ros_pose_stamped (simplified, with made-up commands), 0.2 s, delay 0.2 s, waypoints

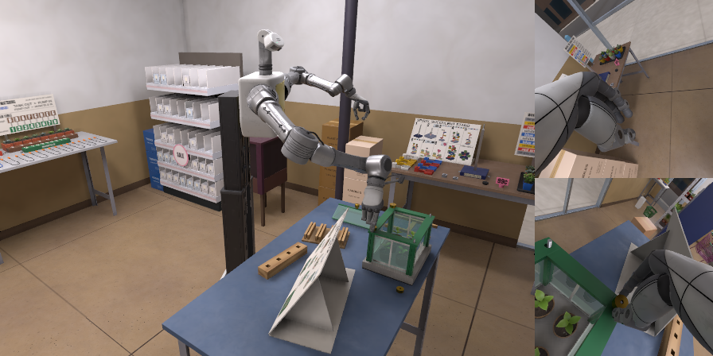R 563 -495 182, 1 1 -100, -25 -97 -1, 9, tips 16 32 134, 17 67 135, 7 47 71, -11 45 62. L 523 457 385, 0 0 -100, -98 -19 0, 18, tips 16 -34 134, 26 -68 135, 7 -68 135, -11 -44 71. Base. Camera 441 -1721 851, -21 91 -37, 98 21 -2
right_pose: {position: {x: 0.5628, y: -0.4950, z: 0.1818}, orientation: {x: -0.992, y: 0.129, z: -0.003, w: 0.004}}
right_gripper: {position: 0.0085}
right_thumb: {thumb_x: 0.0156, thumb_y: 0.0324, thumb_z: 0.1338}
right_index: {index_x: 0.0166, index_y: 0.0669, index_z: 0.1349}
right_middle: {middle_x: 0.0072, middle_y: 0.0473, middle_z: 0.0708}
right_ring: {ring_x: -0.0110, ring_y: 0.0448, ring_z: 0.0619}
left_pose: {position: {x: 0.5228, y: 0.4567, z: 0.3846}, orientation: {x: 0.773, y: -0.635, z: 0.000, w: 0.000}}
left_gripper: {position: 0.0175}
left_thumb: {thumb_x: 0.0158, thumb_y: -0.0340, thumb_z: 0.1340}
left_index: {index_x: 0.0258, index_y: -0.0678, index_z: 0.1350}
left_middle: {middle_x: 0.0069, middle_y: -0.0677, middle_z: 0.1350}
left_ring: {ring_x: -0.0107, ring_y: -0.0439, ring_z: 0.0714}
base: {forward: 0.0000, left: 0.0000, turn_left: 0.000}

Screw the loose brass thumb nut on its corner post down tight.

right_pose: {position: {x: 0.5626, y: -0.4950, z: 0.1826}, orientation: {x: -0.991, y: 0.137, z: 0.000, w: 0.002}}
right_gripper: {position: 0.0000}
right_thumb: {thumb_x: 0.0166, thumb_y: 0.0489, thumb_z: 0.1288}
right_index: {index_x: 0.0191, index_y: 0.0509, index_z: 0.1297}
right_middle: {middle_x: 0.0072, middle_y: 0.0484, middle_z: 0.0678}
right_ring: {ring_x: -0.0110, ring_y: 0.0465, ring_z: 0.0604}
left_pose: {position: {x: 0.5220, y: 0.4562, z: 0.3852}, orientation: {x: 0.773, y: -0.635, z: 0.001, w: 0.000}}
left_gripper: {position: 0.0178}
left_thumb: {thumb_x: 0.0157, thumb_y: -0.0339, thumb_z: 0.1340}
left_middle: {middle_x: 0.0069, middle_y: -0.0678, middle_z: 0.1351}
left_ring: {ring_x: -0.0108, ring_y: -0.0439, ring_z: 0.0708}
base: {forward: 0.0000, left: -0.0005, turn_left: 0.000}
